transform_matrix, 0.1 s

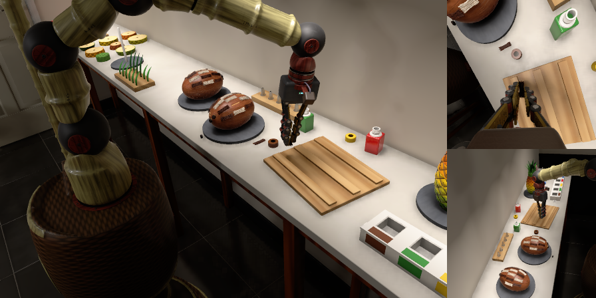R 546 -175 939, -11 12 -99, 95 -28 -14, 11. Base. Camera 40 -921 1510, 31 77 -55, 89 -44 -11
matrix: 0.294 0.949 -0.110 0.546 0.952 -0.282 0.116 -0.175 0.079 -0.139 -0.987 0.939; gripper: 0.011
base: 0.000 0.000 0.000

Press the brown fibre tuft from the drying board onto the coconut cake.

matrix: 0.436 0.889 -0.139 0.541 0.893 -0.409 0.189 -0.148 0.111 -0.207 -0.972 0.951; gripper: 0.009
